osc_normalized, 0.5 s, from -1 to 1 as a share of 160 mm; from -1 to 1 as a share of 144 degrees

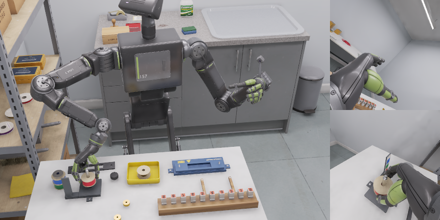R 466 -345 916, 48 6 -88, 14 -99 1, 51, tips 15 13 124, 23 79 125, 6 79 125, -10 43 56, -22 42 51. L 431 292 1227, 24 -97 9, -92 -26 -29, 96, tips 15 12 123, 21 -106 124, 4 -106 125, -13 -107 122, -28 -104 102. Base. Camera 1606 -220 2023, -80 14 -58, 19 98 -3

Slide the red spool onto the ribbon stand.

[-0.001, 0.000, -0.172, 0.000, 0.000, 0.000, 0.25, 0.000, 0.000, 0.000, 0.000, 0.000, 0.000, 0.000, 0.000, 0.000, 0.000, 0.000, 0.000, 0.000, 0.000, 0.000, 0.000, 0.000, 0.000, 0.000, 0.000, 0.000, -1.00, 0.000, 0.000, 0.000, 0.000, 0.000, 0.000, 0.000, 0.000, 0.000, 0.000, 0.000, 0.000, 0.000, 0.000, 0.000, 0.000, 0.000, 0.000]
